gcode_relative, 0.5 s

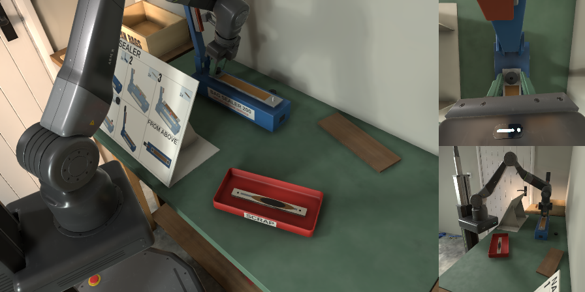R 573 286 104, -13 32 -94, 93 37 0, 37. Base. Camera 144 -604 736, 29 64 -71, 87 -48 -7

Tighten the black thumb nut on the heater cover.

G91 G1 X-0.2 Y-0.5 Z0.2 A-0.1 B0.2 C13.9 S20.8
